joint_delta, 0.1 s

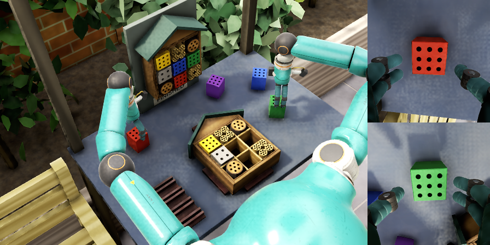R joints 100 103 -68 105 104 -90 -109, 457 -422 94, -2 -1 -100, -73 68 1, 67, tips 0 -43 145, 12 41 147, -12 42 147. L joints 123 35 -80 48 -79 91 -135, 659 68 96, 1 -6 -100, -100 -9 -1, 71, tips 0 45 145, 12 -44 146, -12 -44 146. Torso joints 373. Base. Camera -215 451 1222, 54 -36 -76, -61 -79 -5

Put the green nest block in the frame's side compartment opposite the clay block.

R487501495509494519508492t500505500i500495500m500495500 L500500500500500500500501t500500500i500500500m500500500
